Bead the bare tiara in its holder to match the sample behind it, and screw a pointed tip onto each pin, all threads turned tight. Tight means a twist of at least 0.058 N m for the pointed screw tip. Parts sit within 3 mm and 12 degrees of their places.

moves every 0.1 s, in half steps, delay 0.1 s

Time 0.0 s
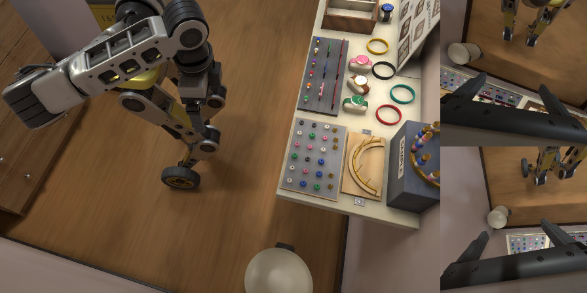C561 R483640349500600500513500599110e416605333 L502631438500600500513500599110e507582510

hold
B500500497
B500500488
B500500476
R498500499 B500500464
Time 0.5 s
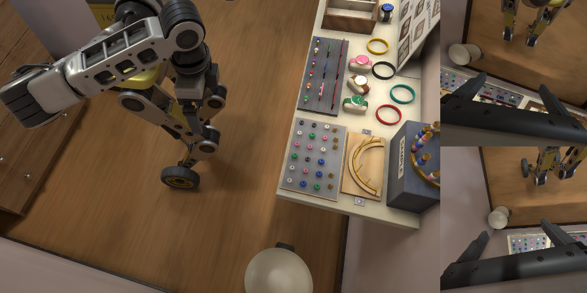C561 R481640348500600500515500599110e414605333 L501631437500600500515500599110e508582509

B500500453
R498500499 B500500443
L499500497 B500500435
R498500499 B500500429
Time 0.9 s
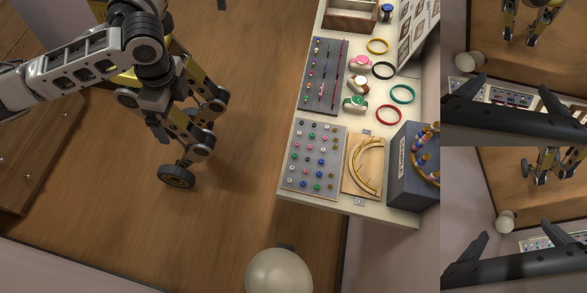C561 R465640342500600500530500595110e398605336 L498631427500600500529500596110e515582499

B500500424
B500500421
B500500421
B500500422
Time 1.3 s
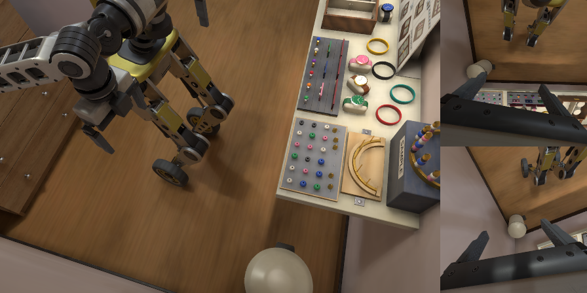C561 R438640338500600500550500586110e373605347 L490631413500600500550500587110e522582479

B500500425
B500500431
B500500438
B500500446
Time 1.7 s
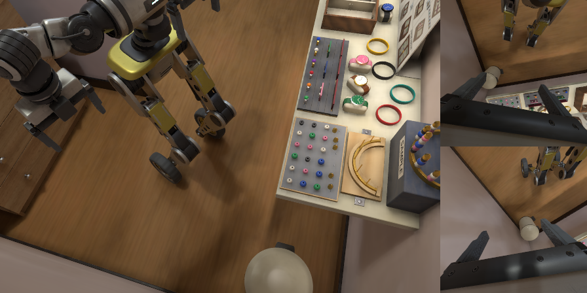C561 R413640339500600500568500573110e351605363 L480631401500600500568500574110e526582459

B500500455
B500500466
R503500499 L502500501 B500500479
B501500491
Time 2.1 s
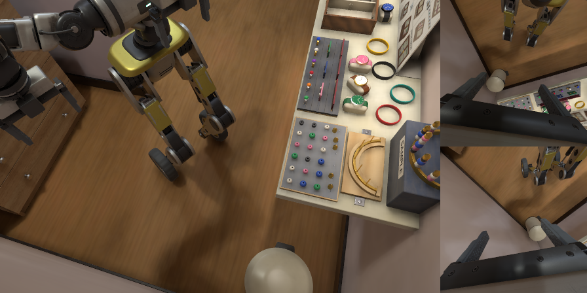C561 R399640343500600500576500565110e339605376 L473631396500600500576500565110e525582446

R503500499 B507500496
L502500501 B518500495
B533500491
B546499487
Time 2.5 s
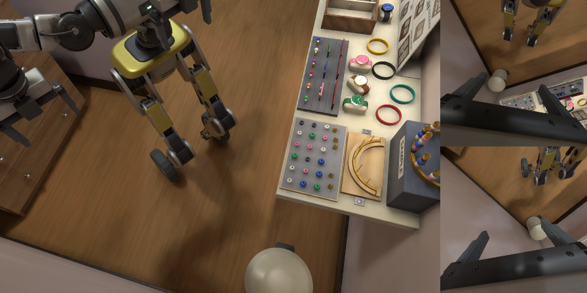C561 R400640340500600499577500563110e340605375 L475630392500600500577500564110e527582442

B556499484
B561499483
B562499482
B559499483
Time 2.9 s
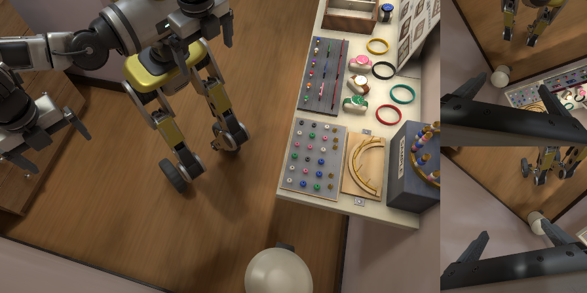C561 R412640320500600500581500559110e353605358 L489631368500600500581500559110e545582414

B552499485
B542500488
B529500491
B515500496
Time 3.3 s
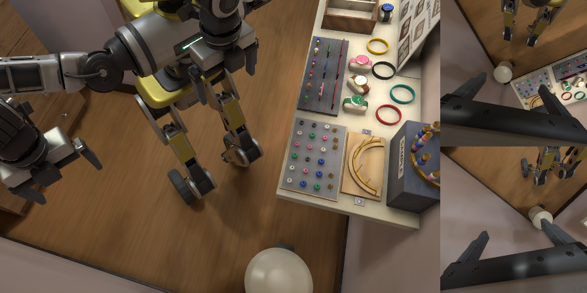C561 R419640306500600500583500556110e361605346 L498631351500600500583500556110e555582395

hold
hold
hold
hold
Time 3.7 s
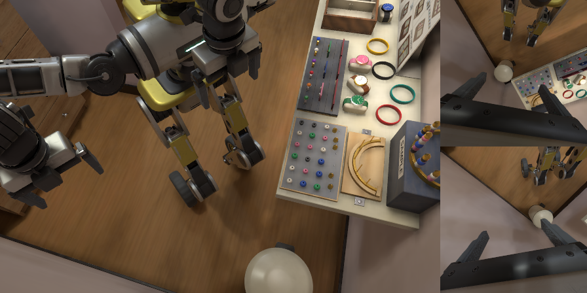C561 R419640306500600500583500556110e362605345 L498631351500600500583500556110e555582394

hold
hold
L515510495500500500460
L531522489500498500460
L551538482500496500460
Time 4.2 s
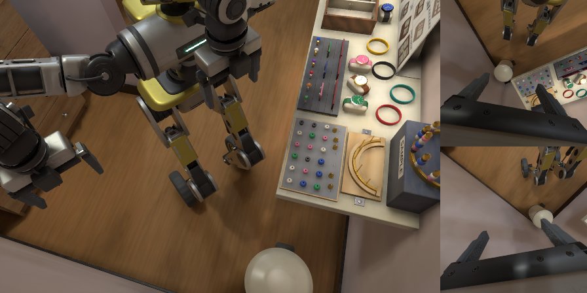C561 R419640306500600500583500556110e362605345 L500632350500600500583500556083e556583394

L565550475500494500460
L575560471500488500465
L579566470500484500500e541534511
L579570470500478500500
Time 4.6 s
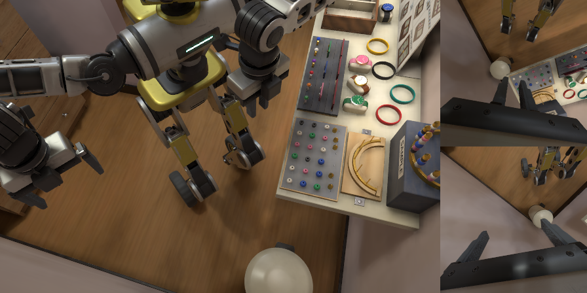C561 R419640305500600500583500556110e362605345 L514643345500600500579500562023e564590395

L577572471500474500500
L572576472500468500500
L569578475499466497500
L561578478499464497500
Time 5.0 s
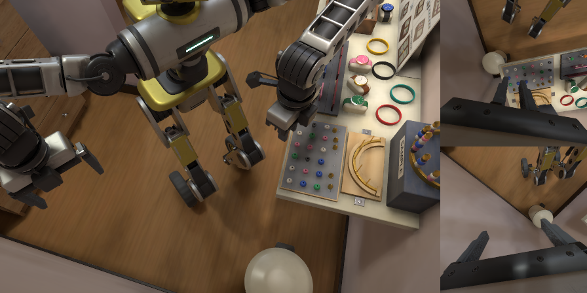C561 R419640306500600500583500556110e362605345 L530659339499600500564500577023e572598396

L554580479498464499500e516530498
L549586481500464500500e513532495
L544588483500464500500e510534491
L531584489500472500500e509538489
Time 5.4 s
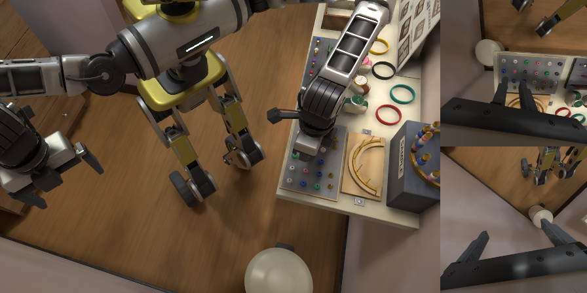C561 R419640306500600500583500556110e362605345 L541677334500600501542500591023e576605396

L518574492498482499500e505534487
L508554497498490499500
L503532499
L500514500
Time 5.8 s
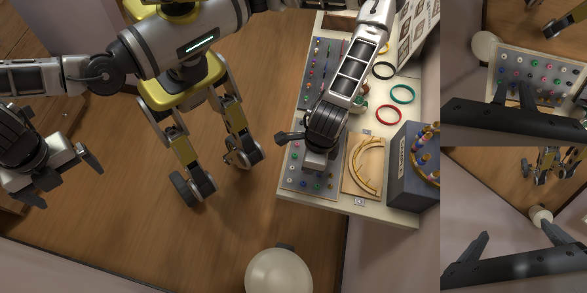C561 R419640305500600500583500556110e362605345 L545691333500600500530500595023e577612393

hold
hold
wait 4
L498506504
L496514509
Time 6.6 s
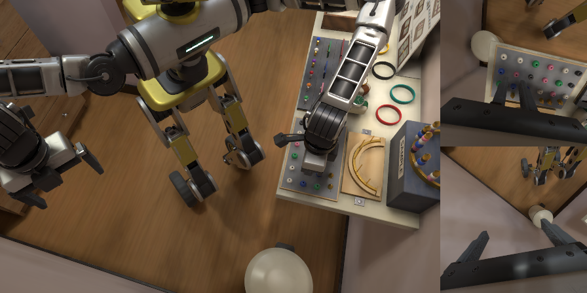C561 R419640306500600500583500556110e362605345 L545692333500600500530500595023e577613393

L496520509
L498524506
L498532504
L499538502
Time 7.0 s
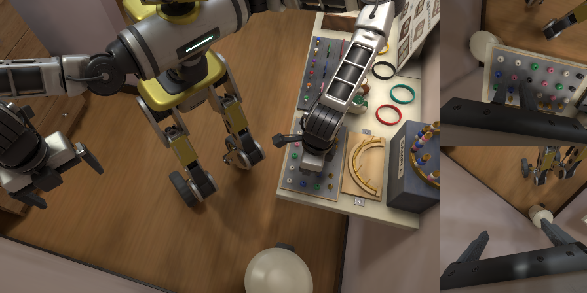C561 R419640306500600500583500556110e362605345 L544696335500600500530500595023e578615393

L500530500
L501520498
L500508500
hold
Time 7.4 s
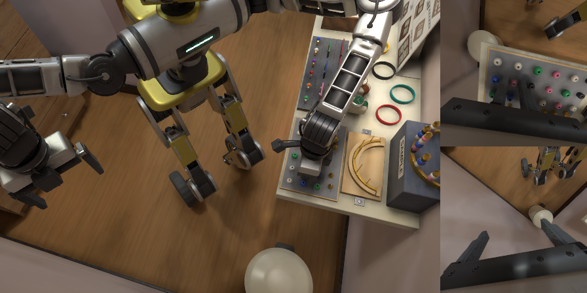C561 R419640306500600500583500556110e362605345 L544702335500600500530500595023e578618392

hold
L500500500500500500489
hold
hold
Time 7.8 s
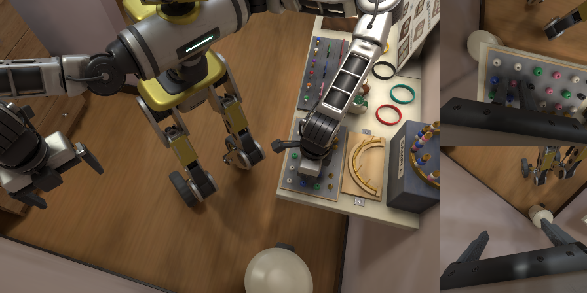C561 R419640306500600500583500556110e362605345 L544702335500600500530500595014e578618392

L500500500500500500497
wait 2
L503492499
L508482497
L525476491
L546474484
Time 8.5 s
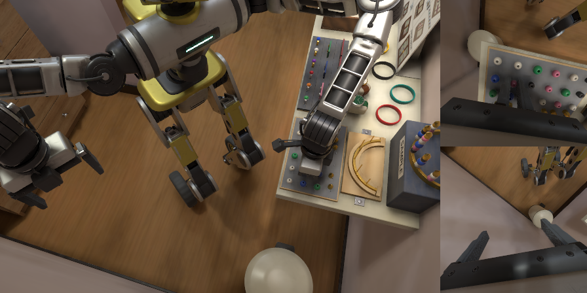C561 R419640306500600500583500556110e362605345 L545701335500600500530500595014e578617392

L572468478
L588462471500498500500
L597460469
L597462471
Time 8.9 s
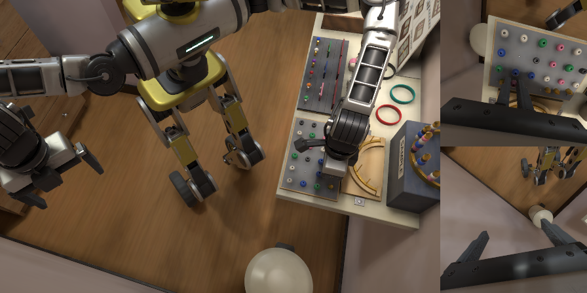C561 R419640306500600500583500556110e362605345 L559694330500600500530500595014e580617395

L587468473e496498494
L572474478
L547484485
L525492491
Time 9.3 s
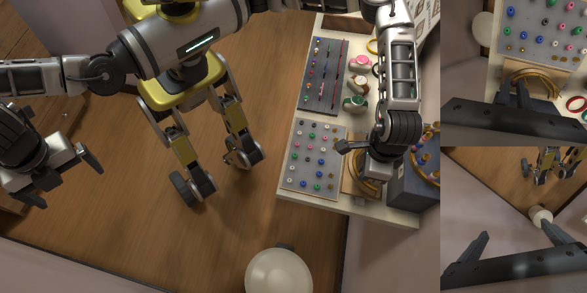C561 R419640306500600500583500556110e362605345 L577687324500600500529500596014e579617395

L510498496
hold
hold
L500500500
hold
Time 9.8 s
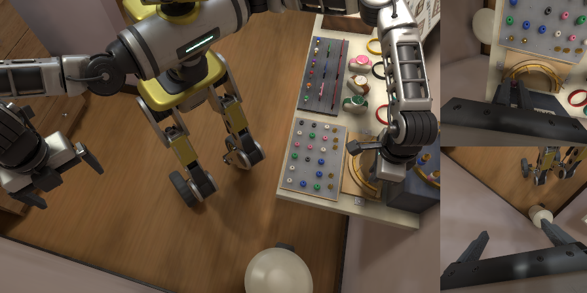C561 R419640306500600500583500556110e362605345 L580686323500600500529500596014e579618394

hold
L500508500
L502516501
L502522501
L500522500
L500520500
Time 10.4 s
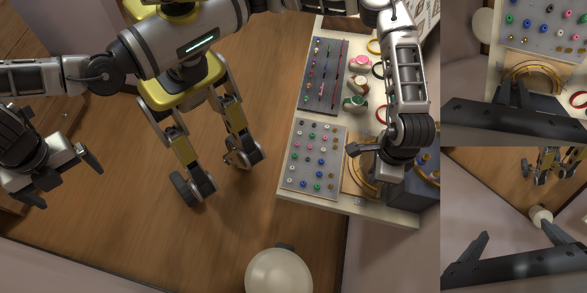C561 R419640306500600500583500556110e362605345 L581689323500600500529500596014e579619394

L500520500
L500526500
L500532500
L500526500
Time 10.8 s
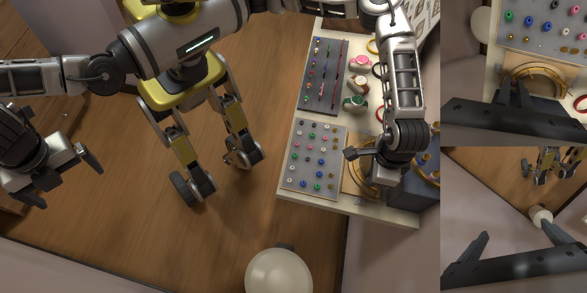C561 R419640306500600500583500556110e362605345 L581693323500600500529500596014e579621393

L500518500500500500509
hold
hold
L500500500
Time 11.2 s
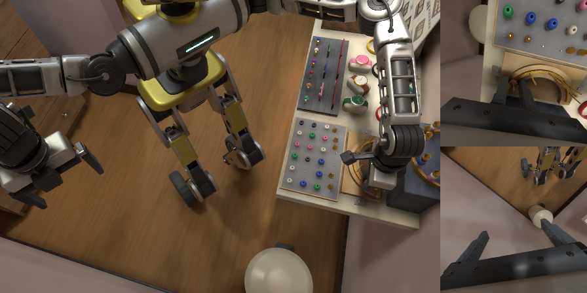C561 R419640306500600500583500556110e362605345 L581698323500600500529500596023e579623393

hold
hold
L498486499
L496470500
L480458502
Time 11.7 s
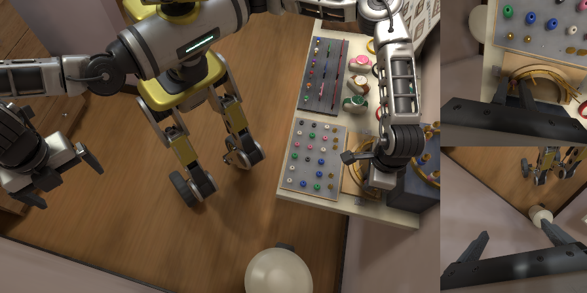C561 R419640305500600500583500556110e362605345 L580697323500600500529500596023e579623393

L461458505
L434468507
L412486509e491474496
L397504509e485478485
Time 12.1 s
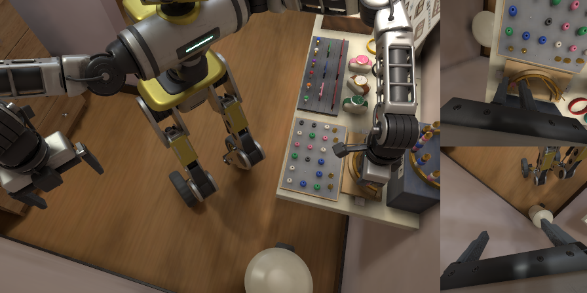C561 R419640306500600500583500556110e362605345 L572689324500600500529500596023e579618394

L391516511e481488477
L391526511e478492474
L396530511e476500468
L409530510e476504468
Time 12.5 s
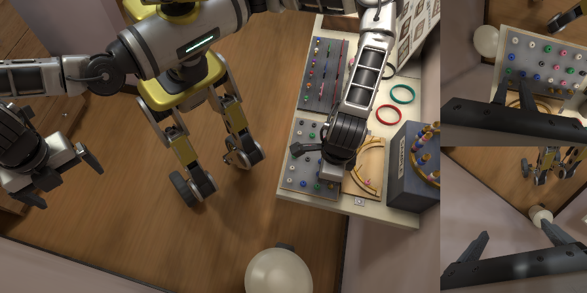C561 R419640306500600500583500556110e362605345 L550691326500600500529500596023e575614390

L427526509e477506471
L453520504
L473512502
L488506502
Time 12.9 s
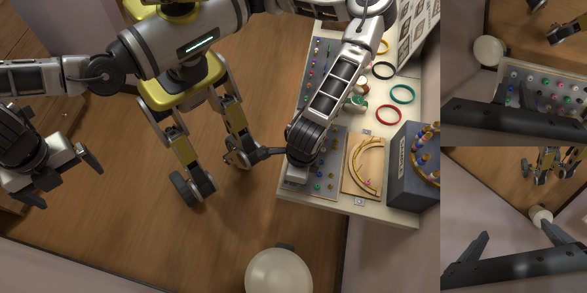C561 R419640305500600500583500556110e362605345 L534697328501600500529500596023e571615384

hold
hold
hold
hold
L500510500
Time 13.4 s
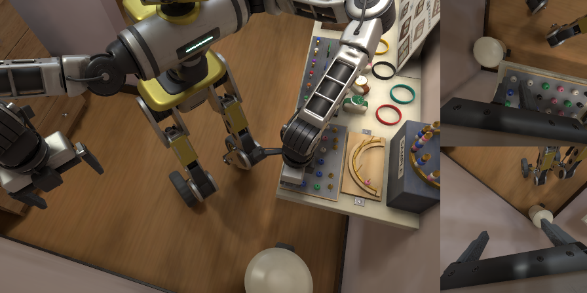C561 R419640306500600500583500556110e362605345 L533698328500600500529500596023e570615384

L500522500
L500524500
L500520500
hold
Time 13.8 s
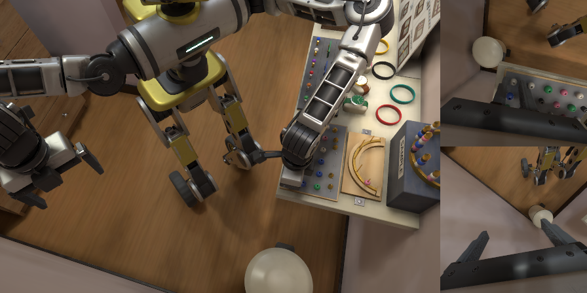C561 R419640305500600500583500556110e362605345 L533701328500600500529500596023e570617383

L500504500
hold
L500500500500500500489
hold
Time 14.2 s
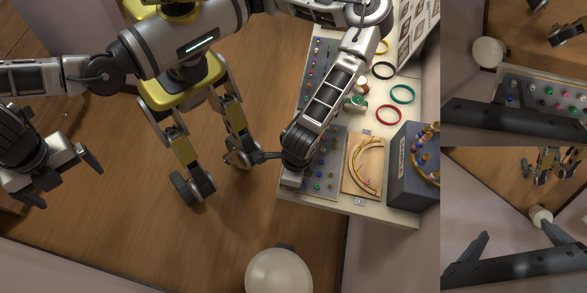C561 R419640306500600500583500556110e362605345 L533702328500600500529500596020e570618383

hold
hold
L500500500500500500497
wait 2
L503492499
L507484499
L525478497
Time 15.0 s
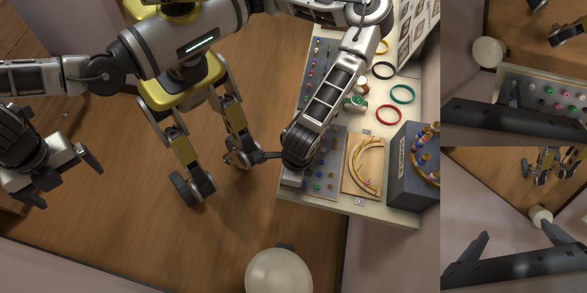C561 R419640305500600500583500556110e362605345 L533701328500600500529500596014e570618383

L545476495
L570472492
L588466491
L600464489
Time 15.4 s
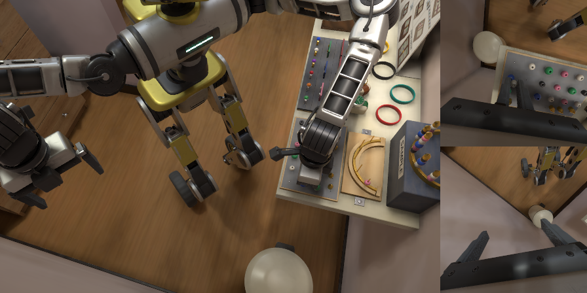C561 R419640305500600500583500556110e362605345 L544696327500600500529500596014e574616387

L604466489
L604468489e513496521
L602470490
L588476491
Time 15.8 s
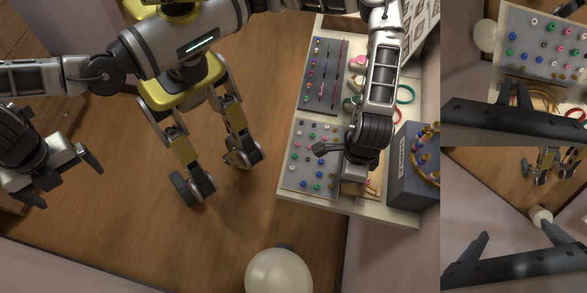C561 R419640306500600500583500556110e362605345 L566688325500600500529500596014e578616393

L572486493
L548494494
L526498496
L510500498
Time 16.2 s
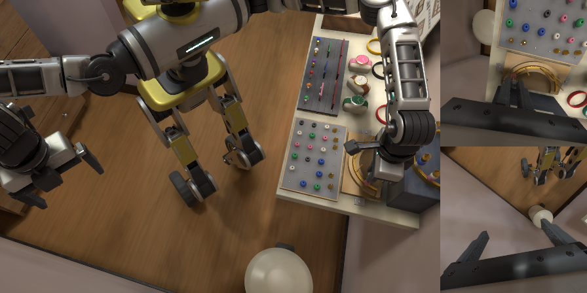C561 R419640306500600500583500556110e362605345 L580686323500600500529500596014e579617394

hold
hold
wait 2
L500510500
L500518500
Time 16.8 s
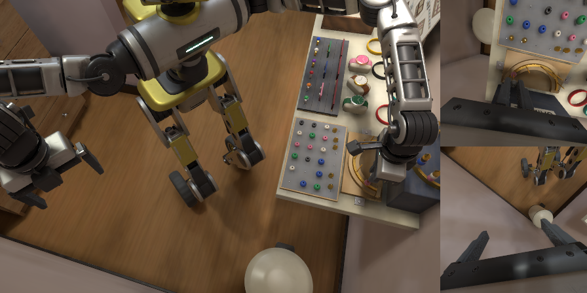C561 R419640306500600500583500556110e362605345 L581686323500600500529500596014e579618394

L501522503
L500522500
L500522500
L500522500
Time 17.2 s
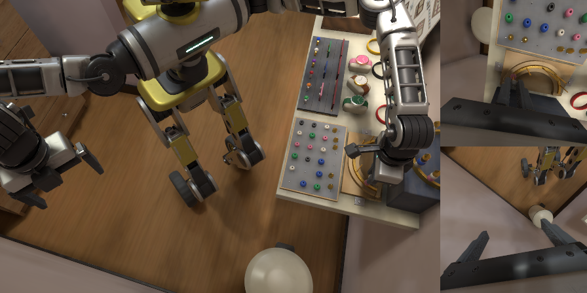C561 R419640306500600500583500556110e362605345 L581690323500600500529500596014e579620394

L500520500
L500516500500500500509
hold
L500502500
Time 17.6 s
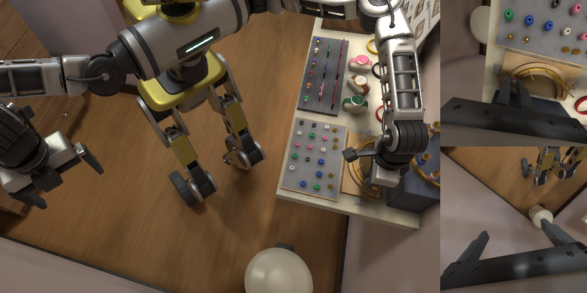C561 R419640306500600500583500556110e362605345 L581694323500600500529500596019e579622393

hold
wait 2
L500486500
L499470502
L497446507
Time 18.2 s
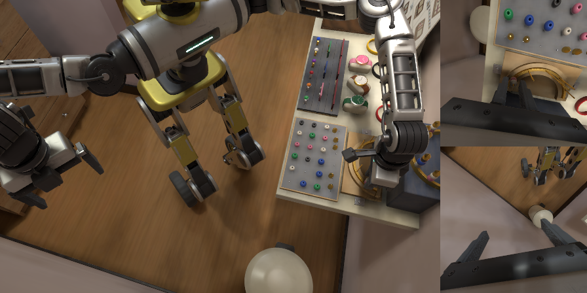C561 R419640305500600500583500556110e362605345 L581693323500600500529500596023e580620394

L492430514
L485432526e506456528
L477448540
L469474559
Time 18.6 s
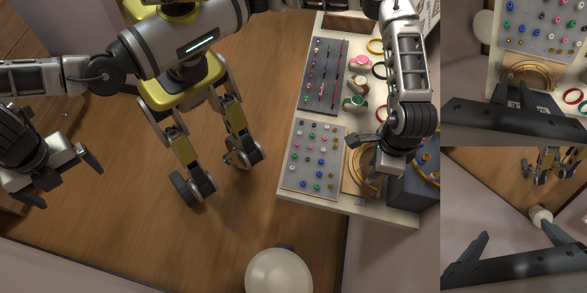C561 R419640305500600500583500556110e362605345 L579681326500600500529500596023e580614398

L462496571
L459522578
L455542581
L456558579e518510551
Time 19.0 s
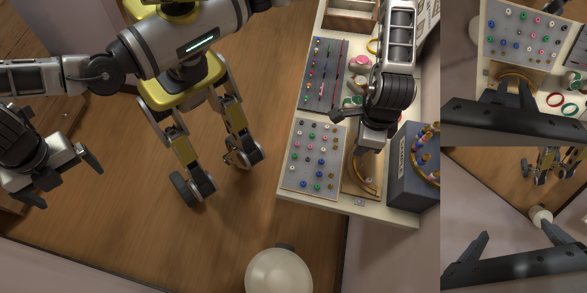C561 R419640306500600500583500556110e362605345 L570680343500600499529500596023e586611413

L459564574e514514540
L467560560e512520529
L477554545e509520519
L487540525
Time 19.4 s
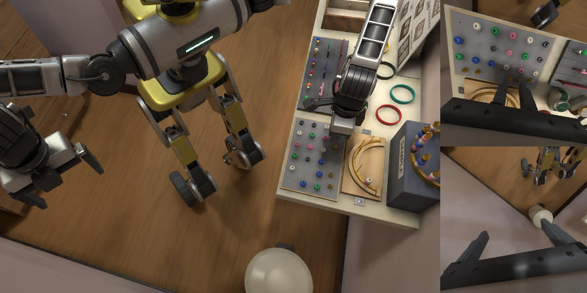C561 R419640306500600500583500556110e362605345 L563692356500600500529500596023e588614419

L493524512
L497510503
hold
hold
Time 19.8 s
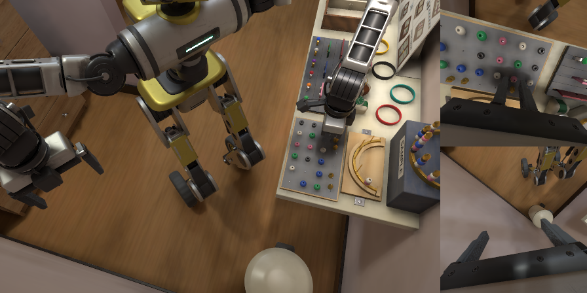C561 R419640306500600500583500556110e362605345 L561697359500600500529500596023e589616420

hold
hold
L500510500
L502522501
L502524501
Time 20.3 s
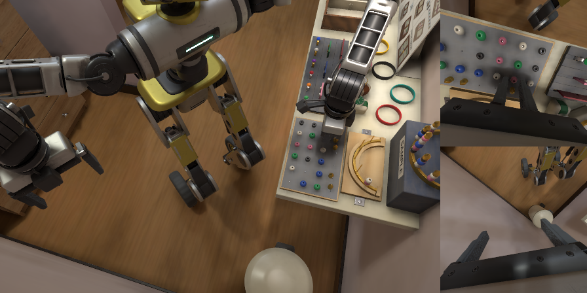C561 R419640306500600500583500556110e362605345 L561700359500600500529500596023e589617420

L500520500
hold
L500504500
hold
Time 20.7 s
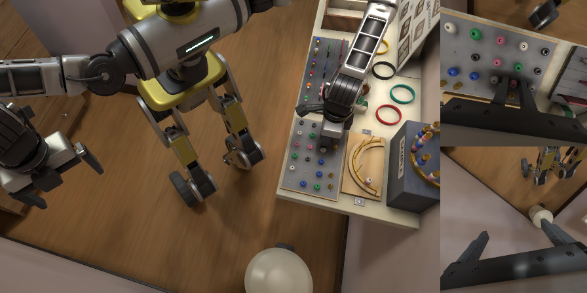C561 R419640306500600500583500556110e362605345 L561702359500600500529500596023e589618419

L500500500500500500489
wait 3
L500500500500500500497
hold
hold
L503490499
L505480498
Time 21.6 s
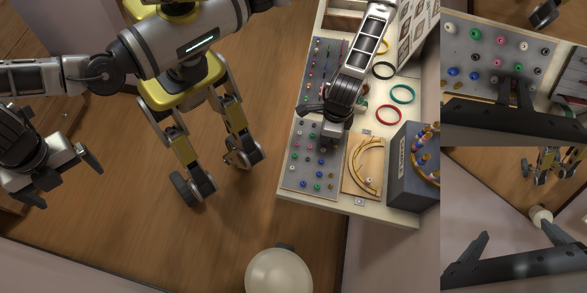C561 R419640306500600500583500556110e362605345 L561703359500600500529500596014e589618419

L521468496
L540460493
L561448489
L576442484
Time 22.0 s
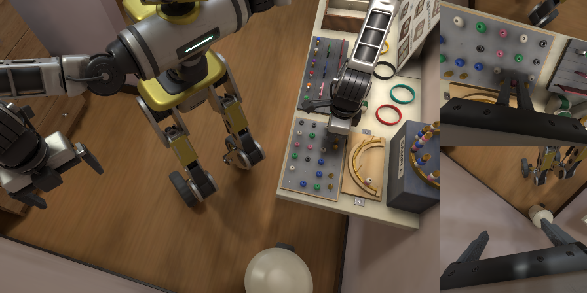C561 R419640306500600500583500556110e362605345 L566696358500600500529500596014e589617422

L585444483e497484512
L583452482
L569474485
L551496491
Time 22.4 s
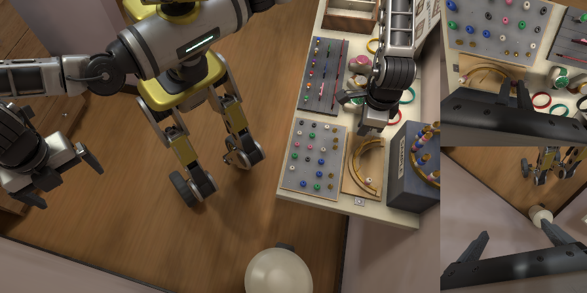C561 R419640306500600500583500556110e362605345 L583685355500600500529500596015e589614425

L530510495
L512514496
L503512499
hold
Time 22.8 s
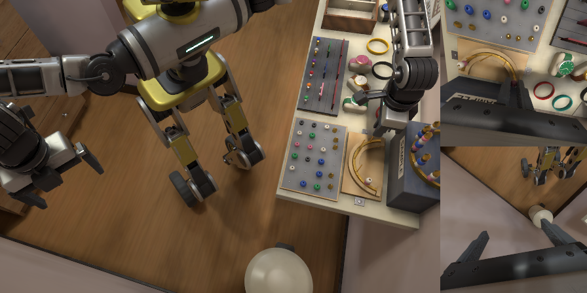C561 R419640306500600500583500556110e362605345 L590685353500600500529500596014e589615424

hold
hold
hold
L500508500
L500516500
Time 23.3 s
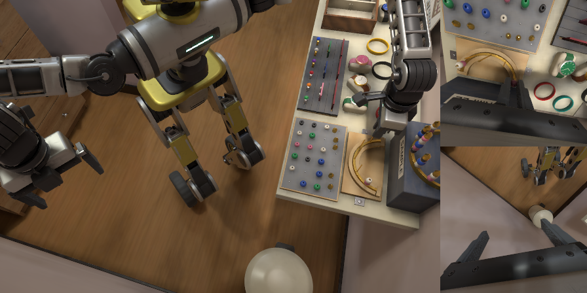C561 R419640306500600500583500556110e362605345 L590686354500600500529500596014e589615424

L500520500
L500520500
L500520500
L500522500
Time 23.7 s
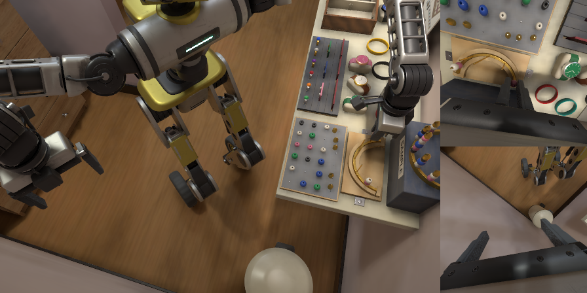C561 R419640306500600500583500556110e362605345 L590690354500600500529500596014e590617423

L500526500
L500532500
L500528500
L500518500500500500509
